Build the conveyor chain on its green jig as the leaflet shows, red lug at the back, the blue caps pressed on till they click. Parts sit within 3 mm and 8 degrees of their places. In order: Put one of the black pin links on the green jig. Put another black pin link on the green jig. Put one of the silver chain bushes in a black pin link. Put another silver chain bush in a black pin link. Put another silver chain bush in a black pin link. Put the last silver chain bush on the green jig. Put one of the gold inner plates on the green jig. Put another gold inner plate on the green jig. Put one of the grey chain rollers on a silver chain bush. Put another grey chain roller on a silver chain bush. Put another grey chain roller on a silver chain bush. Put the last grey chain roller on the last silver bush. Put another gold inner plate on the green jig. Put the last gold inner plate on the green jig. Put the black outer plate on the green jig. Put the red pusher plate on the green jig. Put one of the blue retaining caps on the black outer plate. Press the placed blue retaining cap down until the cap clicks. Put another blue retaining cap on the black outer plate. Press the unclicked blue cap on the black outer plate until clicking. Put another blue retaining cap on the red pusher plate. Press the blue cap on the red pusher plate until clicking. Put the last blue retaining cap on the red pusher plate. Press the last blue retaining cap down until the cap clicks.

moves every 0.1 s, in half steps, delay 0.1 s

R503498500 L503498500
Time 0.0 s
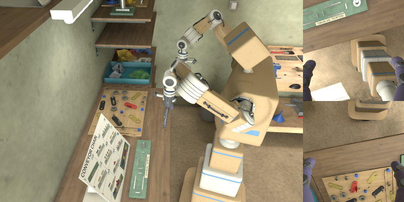C539 R547703567500600500470500405126t500426646i500574647e593621597 L523705477500600500531500595126t500575646i500426647e540623426

R503494500 L503494500
R503482500e487504509 L503482500e490498501
R504468499e481498514 L503466500e484490500
R503456500e482488510 L503456500e486480502
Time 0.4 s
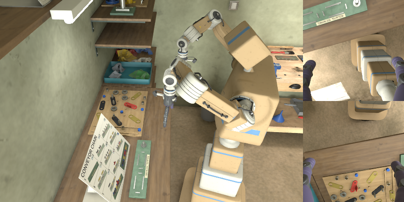C539 R548699567500600500469500405126t500426646i500574647e592620599 L523701478500600500530500595126t500575646i500426647e539622426

R502448499e484482503 L504448499e490474504
R503450497e487476501 L504450499e490472504
R504458499e490472501 L504458499e491472505
R503460500e494468500 L503460500e491472505
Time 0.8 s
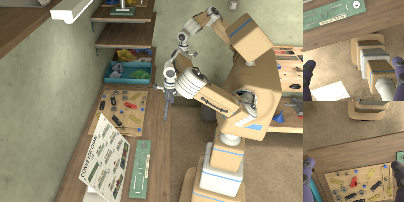C539 R547690567500600500470500405126t500426646i500574647e590617600 L523692478500600500531500595126t500575646i500426647e537617426

R503458500e497462497 L503458500e494470505
R504456499e497460497 L503458500e494468505
R504458499e496462498 L503458500e495464504
R503460500e496462498 L503458500e498462504
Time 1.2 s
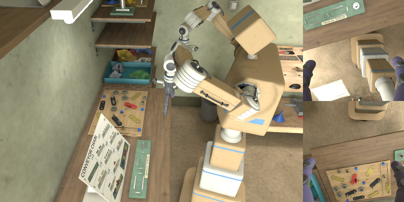C539 R548681567500600500470500405126t500426646i500574647e590608600 L523683478500600500531500595126t500575646i500426647e536610426

R503458500e497462497 L504458499e498462504
R503464500e496464498 L504464499e497464503
R504476499e494472500 L503476500e494472502
R504490499
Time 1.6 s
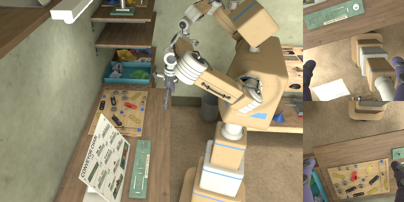C539 R548673567500600500470500405126t500426646i500574647e589598600 L523675478500600500531500595126t500575646i500426647e536600426

hold
L503496497
hold
hold
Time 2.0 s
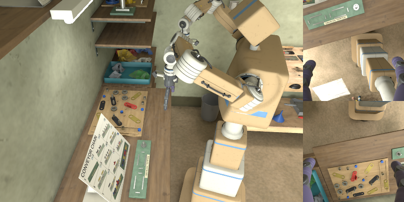C539 R547673567500600500470500405126t500426646i500574647e589598601 L523675477500600500531500595126t500575646i500426647e536600426

hold
B501499504
B502498511
B504496518
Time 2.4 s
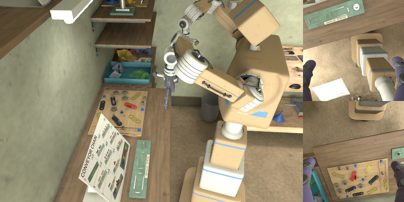C539 R546673567500600500471500404126t500426646i500574647e588598601 L523675476500600500529500596126t500575646i500426647e536600425

B506495524
B507494530
B508493537
B510491543
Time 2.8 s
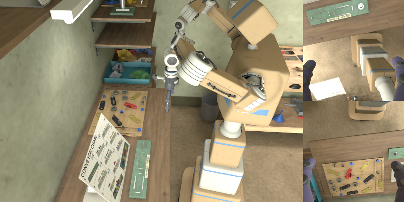C539 R539673564500600500478500402126t500426646i500574647e580598600 L523675472500600500522500598126t500575646i500426647e539600422

B511490549
B512490554
R503498500 B514489559
L503498500 B515487564
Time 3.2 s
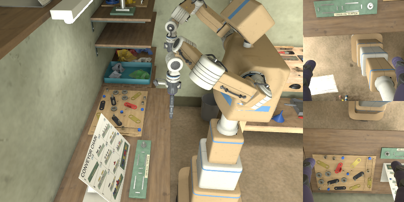C539 R527673555500600500494500400126t500426646i500574647e562598598 L525675462500600500506500600126t500575646i500426647e548600416

B516487567
B517486573
B517485575
B519485579
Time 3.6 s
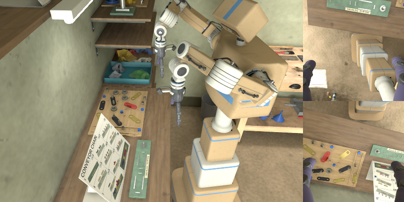C539 R510673539500600500518500402126t500426646i500574647e531598588 L530675448500600500482500598126t500575646i500426647e565600409

B519485580
B519484582
B520484583
B520484583
